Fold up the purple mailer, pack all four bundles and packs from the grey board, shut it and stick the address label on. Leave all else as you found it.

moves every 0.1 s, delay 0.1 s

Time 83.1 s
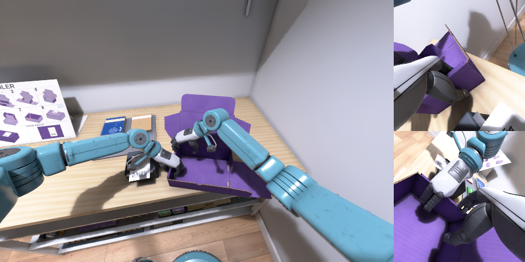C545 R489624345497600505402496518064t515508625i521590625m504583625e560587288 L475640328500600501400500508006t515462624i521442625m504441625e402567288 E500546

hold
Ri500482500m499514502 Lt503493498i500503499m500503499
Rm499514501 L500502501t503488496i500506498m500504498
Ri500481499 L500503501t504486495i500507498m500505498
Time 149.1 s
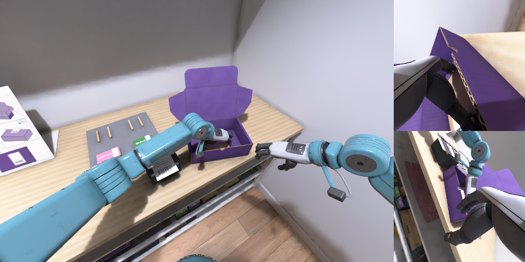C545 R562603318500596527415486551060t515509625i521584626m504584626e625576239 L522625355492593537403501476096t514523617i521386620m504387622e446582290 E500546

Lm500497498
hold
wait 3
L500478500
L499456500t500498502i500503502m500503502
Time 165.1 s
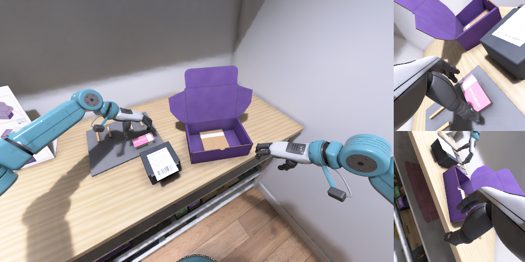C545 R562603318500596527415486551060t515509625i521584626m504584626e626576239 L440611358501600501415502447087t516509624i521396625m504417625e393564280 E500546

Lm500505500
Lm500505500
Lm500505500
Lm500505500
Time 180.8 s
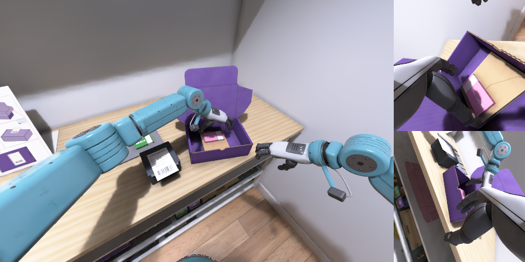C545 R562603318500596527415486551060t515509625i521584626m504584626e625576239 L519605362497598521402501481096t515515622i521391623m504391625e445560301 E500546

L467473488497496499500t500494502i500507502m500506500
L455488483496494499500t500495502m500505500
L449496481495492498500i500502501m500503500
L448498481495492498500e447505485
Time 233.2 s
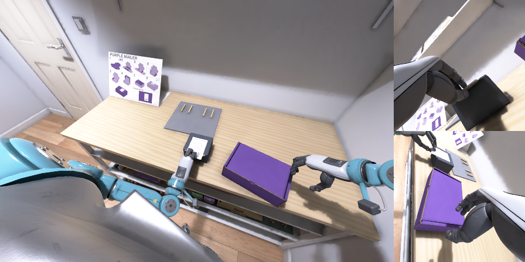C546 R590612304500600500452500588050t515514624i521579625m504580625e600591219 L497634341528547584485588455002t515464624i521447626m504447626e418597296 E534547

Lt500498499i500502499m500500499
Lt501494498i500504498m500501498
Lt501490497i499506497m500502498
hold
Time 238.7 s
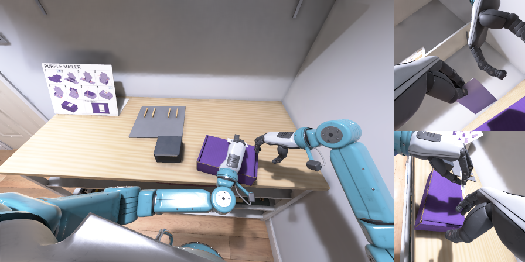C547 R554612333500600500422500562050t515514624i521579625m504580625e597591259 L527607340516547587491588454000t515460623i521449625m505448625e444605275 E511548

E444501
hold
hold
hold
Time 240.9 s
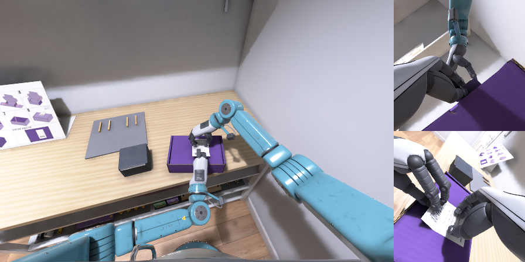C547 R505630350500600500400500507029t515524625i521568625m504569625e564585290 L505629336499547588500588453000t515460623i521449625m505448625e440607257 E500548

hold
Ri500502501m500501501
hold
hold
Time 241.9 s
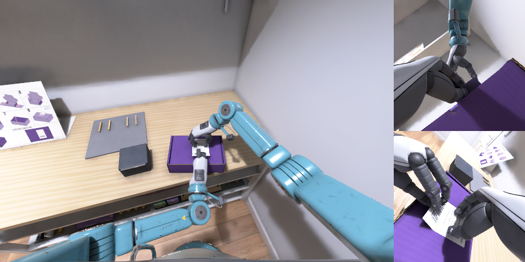C547 R505630350500600501400500507030t515524624i521569625m504569625e564585291 L505629336499547588500588453000t515460623i521449625m505448625e440607257 E500548

Rm500503501 L501497500t500498500i500501500m500501500
L501496501t500501500i500499500m500499500
Ri499502501
L500497499t501500499i500499500m500498500
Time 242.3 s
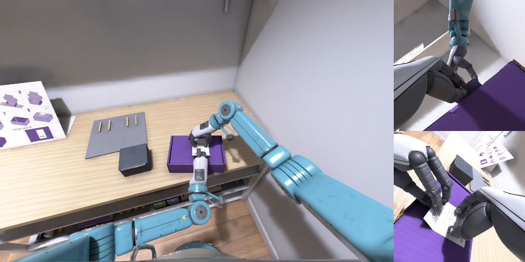C547 R505630350500600501400500507030t515524624i521570625m504569625e564585291 L506628336499547588500588453000t515462624i521449625m505448625e440607257 E500548

Rm500503502 L498496496t501498499m500499500
L497495493t501500499i500497500m500497500
L496494489i500496500m500496500
L495494485t499504498i500489500m500490500e490501495
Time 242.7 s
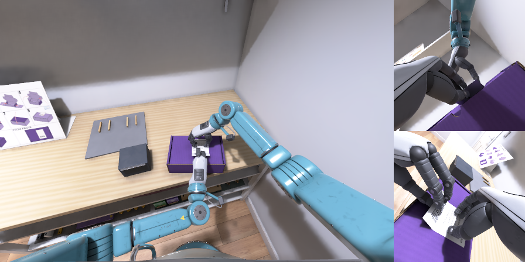C547 R505630350499600500400499507030t516524624i521570626m504569625e564585290 L504627335499547588500588453007t517468625i521447625m505445625e438608256 E500548

Rt498500500i500501500 L494495483t498504498i500489500m500490500
Rt497500500m499503501 L496497488t498503498
L499498493t498501499i500496501m500497501
Lt498498499
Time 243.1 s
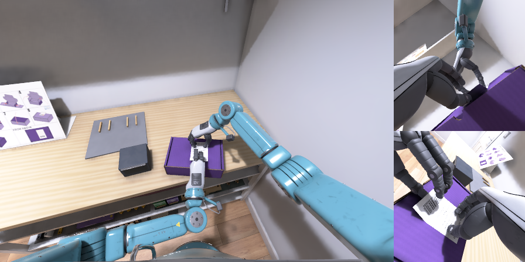C547 R505630350499600500400499507029t517525624i521571626m504569625e564585290 L503626330499547588500588453026t516477624i521435625m505435625e435608254 E500548

Rt496499500i500499500m499503501 Lt498497499
R503510500t496498500 Lt498496499
R503511500 Lt498496499
R503513501t495498501i501498500m500503502 L499500498
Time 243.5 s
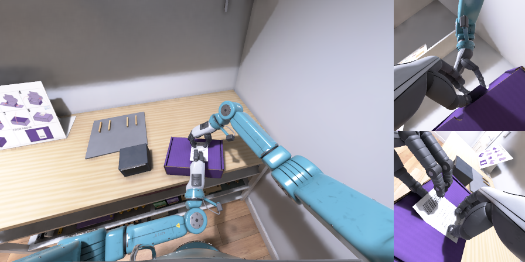C547 R505630350499600500400499507030t516525624i521571626m504569625e564585290 L503626330499547588500588453026t515476624i521434626m505435625e435608254 E500548

L499500497t498496500
L499500495
Rt494497500 L499499493
L499499492
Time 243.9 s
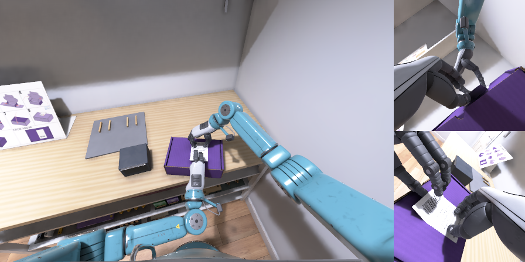C547 R505630350500600500400500507029t517526625i522569626m504569625e564585291 L503626329499547588500588453024t514474624i521434626m505435625e434608253 E500548

Rt493497500 L499500494t501499500
L500501496
Rt493497500 L500501498
Ri499500499
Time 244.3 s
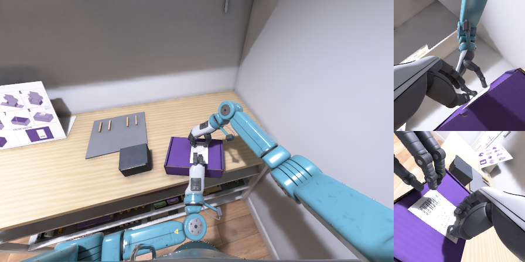C547 R504630351500600501400499508029t517525624i522569626m504569625e564585291 L502625326499547588500588453022t514472624i521434626m505435625e434609252 E500548

Rm501504501
Rt492497500i499500500
Ri500501501m501504502
hold
Rt492496500 L500501503
hold
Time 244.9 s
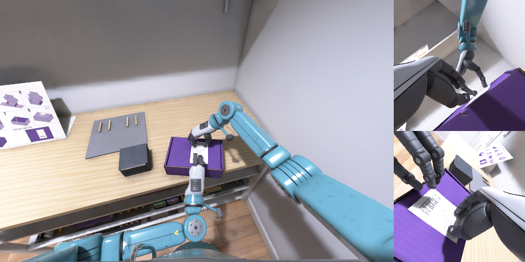C547 R505630351500600501400500508029t515525624i521568625m504569625e564585291 L502625326499547588500588453022t515472624i521434626m505435625e434609252 E500548

L500501503
Rt493496501m500504502
Ri501502500
Rt494496501
R502508497499502500500t494492501i500505500m500508502 L489498500500503500500t501503501i500498500m500497500
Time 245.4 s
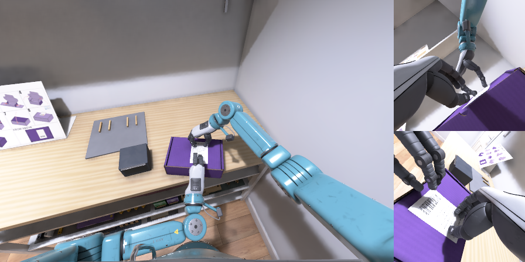C547 R505630351500600501400500508029t514525624i521569625m504569625e564585291 L502625326499547588500588453022t515472624i521434626m505435625e434609252 E500548

R501500493499507500500t494491500i500503500 L468492498500510500500
R500495485499508500500t496490500m500508501 L455486498500514500500t500505500i500495500m500495500
R497495475t502497500 L456483500501514500500e435474505
R497497469500502500500t505503500m500498499 L464482504501513500500i500497500m500497500
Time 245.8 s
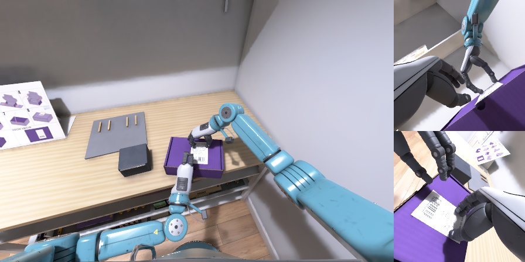C547 R504629346500600500401500516043t509517625i521573625m504577627e568590285 L490621325512547587494588453030t515476625i521431626m505431625e410602252 E500548

R498501467t505504500m500495499e520510485 L471482508500511500500t500504500i500496500m500496500
R498505474t504504500 L473482511500510500500t500504500i500496500m500496500
R499510486 L474481511500510500500t500505500i500495500m500495500
R499510495 L474481511500510500500
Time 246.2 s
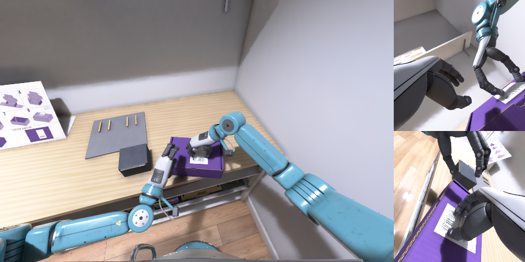C547 R503630334500600500401500517037t515521625i522573625m504573626e574594280 L477613328526547584486588455039t515480624i521426626m505426626e393590254 E500548

R500506499 L474481512500509500500t500505500i500495500m500495500
L480485510500507500500
Rt501501499 L490493505500504499500
hold
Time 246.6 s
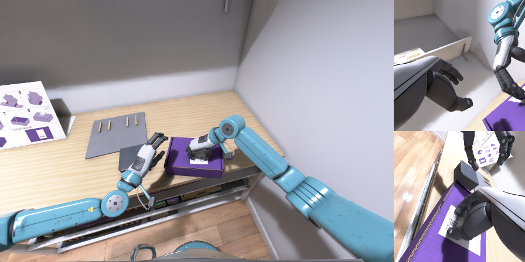C547 R503631334500600501401500517037t515520625i522573625m504572625e574594280 L468606332536547580480588457049t515485624i521421626m504421626e384580254 E500548

Rt501502499
R501501504
R502495511i499500500
R503492522
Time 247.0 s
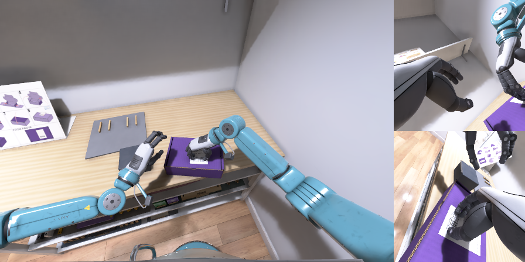C547 R503631335500600500401500517036t515522624i522572625m504572625e573593281 L468606332537547580481588457050t515485624i521420626m504420626e384580254 E500548

R503493530t500500501
R503497533
R503499534
R502503528
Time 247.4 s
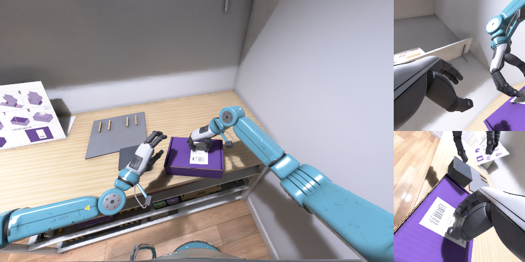C547 R505628347500600500401500517036t515522625i521572625m504573626e568586289 L468606332536547580481588457050t515485624i521420626m504420626e384580254 E500548

R501508516
R500510505
hold
R501505500
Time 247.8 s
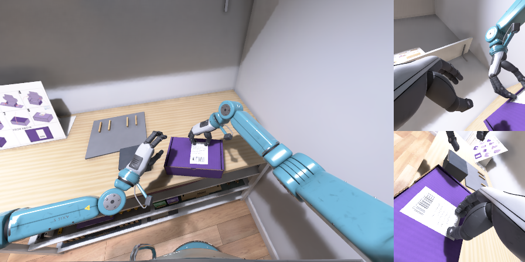C547 R505630353500600500401500517036t515521625i521572625m504572625e565584291 L468606332536547580481588457050t515485624i521420626m504420626e384580254 E500548

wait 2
R501505500t499500499
Rm499502500
Ri501500500
hold
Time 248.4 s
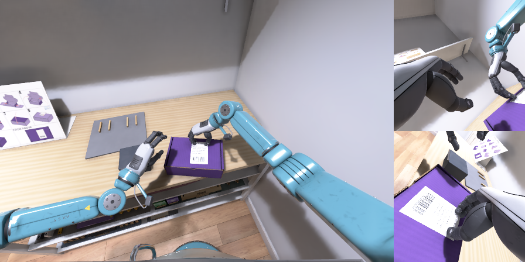C547 R505630353500600500401500517036t515521624i521572625m504572625e565584291 L468606332537547580481588457050t515485624i521420626m504420626e384580254 E500548

hold
Rt500504500i500497500m500499500
Rt500509499i500494499m501497500
Rt501512498i500492499m501496500
Ri500494499 L500500500
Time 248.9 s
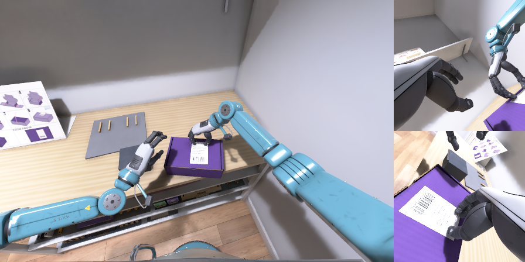C547 R505630353500600500401500517026t516527623i521567624m504570624e565584291 L468606332537547580481588457050t515485624i521420626m504420626e384580254 E500548

Rt500503500i500499500m500499500
Rt499490502i500507501m500503501
Ri500509501m499504501
Rt499490502i500509502m499505502 L500500500
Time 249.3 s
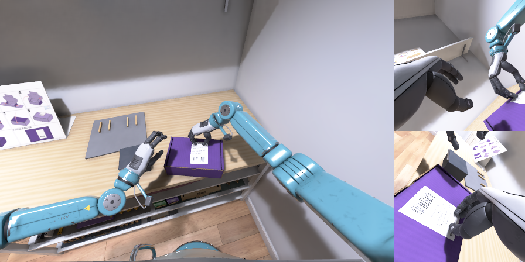C547 R505630353500600500401499517028t516527623i521569625m504570624e565584291 L468606332536547580481588457050t515485624i521420626m504420626e384580254 E500548

R502501499t499491501i500507501m500505501
R506484497500501499500t499487501i500510501m500509502
R511466495500503500500t500494500i500506500m500505501
R525463489500508500500t500495500i500504500m500505500
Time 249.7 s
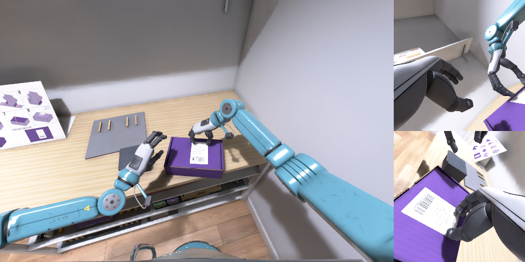C547 R507623352500600501402500519048t515516625i521579626m504578626e569584291 L468606332537547580481588457050t515485624i521420626m504420626e384580254 E500548

R538472483499512500500t500499500i500499500m500500499
R546479480499514500500t500496500i500502500m500503499
R547480479499515500500t500498500i500501500m500502500
R546480479499515500500t500495500i500505500m500505500
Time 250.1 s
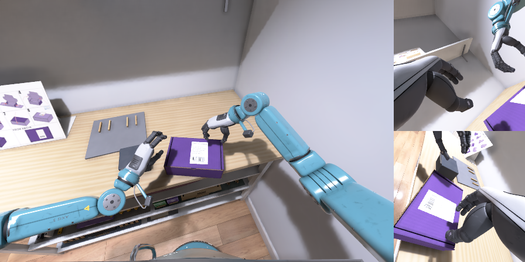C547 R525613345500600501407500537053t515513625i521580626m504581625e586587283 L468606332537547580481588457050t515485624i521420626m504420626e384580254 E500548

R543481481499514500500
R528488488499508500500
R510496495499503500500
hold
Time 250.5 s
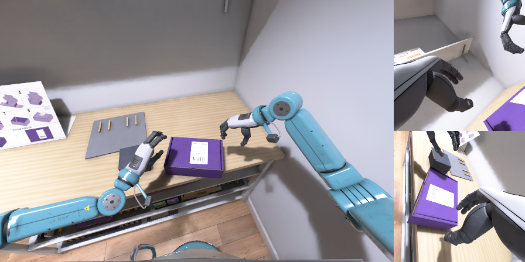C547 R536607339500600500413500549060t515509625i521584626m504584625e596587276 L468606332537547580481588457050t515485624i521420626m504420626e384580254 E500548

hold
hold
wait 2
R501501501
hold
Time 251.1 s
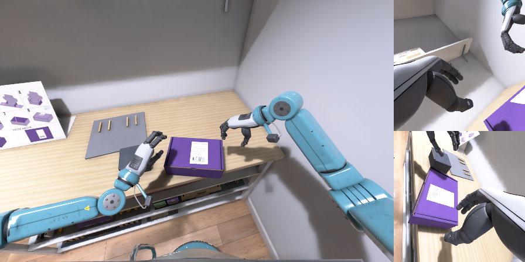C547 R536607339500600500413500549060t515509625i521584626m504584625e596587276 L468606332536547580481588457050t515485624i521420626m504420626e384580254 E500548

hold
hold
hold
hold
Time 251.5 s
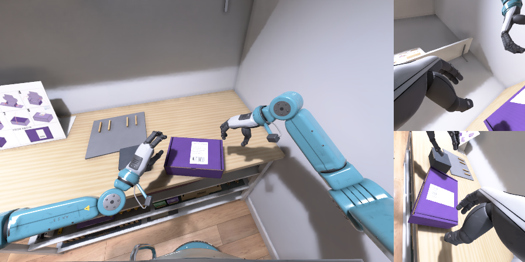C547 R537607340500600500413500549060t515509625i521584626m504584625e596587276 L468606332537547580481588457050t515485624i521420626m504420626e384580254 E500548

hold
hold
hold
hold
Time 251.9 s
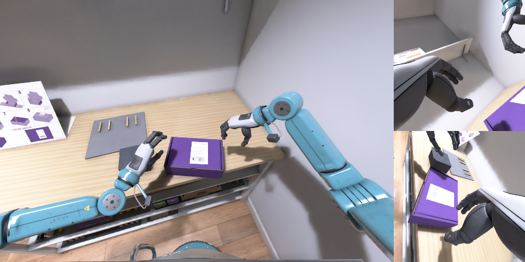C547 R537607340500600500413500549060t515509625i521584626m504584625e596587276 L468606332537547580481588457050t515485624i521420626m504420626e384580254 E500548

hold
hold
hold
hold
